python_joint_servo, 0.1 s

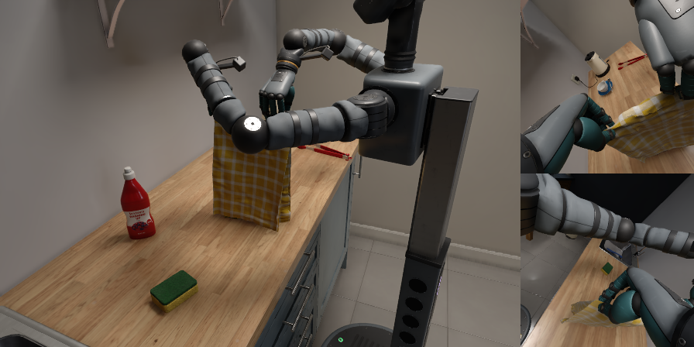R joints 113 2 -83 94 112 -58 2, 288 190 323, 0 2 -100, -6 100 2, 0, tips 16 35 125, 22 49 125, 8 50 127, -13 49 122, -28 49 109. L joints 85 55 -50 83 108 -95 -37, 455 227 323, 1 -2 -100, -33 94 -3, 0, tips 14 -35 124, 21 -50 125, 2 -49 126, -13 -47 122, -28 -49 109. Torso joints 845. Camera -202 962 639, 53 -72 -45, -82 -58 -4
right.servo_j([1.968, 0.036, -1.441, 1.646, 1.959, -1.004, 0.029])
right.gripper.move(0.000)
right.move_thumb(0.016, 0.035, 0.125)
right.move_index(0.022, 0.049, 0.125)
right.move_middle(0.008, 0.050, 0.127)
right.move_ring(-0.013, 0.049, 0.122)
right.move_little(-0.028, 0.049, 0.109)
left.servo_j([1.487, 0.968, -0.881, 1.450, 1.893, -1.663, -0.646])
left.gripper.move(0.000)
left.move_thumb(0.014, -0.035, 0.124)
left.move_index(0.021, -0.050, 0.125)
left.move_middle(0.002, -0.049, 0.126)
left.move_ring(-0.013, -0.047, 0.122)
left.move_little(-0.028, -0.049, 0.109)
torso.move(0.845)

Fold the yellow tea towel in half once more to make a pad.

right.servo_j([1.929, 0.126, -1.458, 1.740, 1.933, -0.989, 0.024])
right.gripper.move(0.001)
right.move_thumb(0.020, 0.072, 0.106)
right.move_index(0.019, 0.029, 0.115)
right.move_middle(0.005, 0.037, 0.120)
right.move_ring(-0.013, 0.047, 0.121)
left.servo_j([1.454, 0.934, -0.894, 1.498, 1.863, -1.602, -0.601])
left.move_thumb(0.019, -0.070, 0.107)
left.move_index(0.019, -0.028, 0.114)
left.move_middle(0.005, -0.038, 0.120)
left.move_ring(-0.013, -0.048, 0.122)
